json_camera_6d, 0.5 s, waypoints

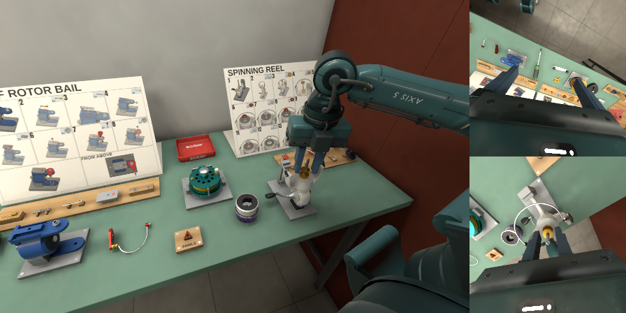R 165 25 461, 1 78 62, 100 3 -5, 29. L -489 44 89, 0 79 62, -88 30 -38, 110. Base. Head -29 38. Camera 444, 0 -79 -62
{"right": {"position": [0.165, 0.025, 0.461], "rotation": [0.054, -0.624, 0.780, 0.999, 0.029, -0.045], "gripper": 0.029}, "left": {"position": [-0.489, 0.044, 0.089], "rotation": [0.483, 0.542, -0.688, -0.876, 0.299, -0.380], "gripper": 0.110}, "base": [0.000, 0.000, 0.000], "head": [-0.504, 0.667]}

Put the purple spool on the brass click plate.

{"right": {"position": [0.144, -0.012, 0.428], "rotation": [-0.200, -0.606, 0.770, 0.980, -0.126, 0.154], "gripper": 0.040}, "left": {"position": [-0.489, 0.044, 0.089], "rotation": [0.483, 0.542, -0.688, -0.876, 0.299, -0.380], "gripper": 0.110}, "base": [0.000, 0.000, 0.000], "head": [-0.503, 0.667]}
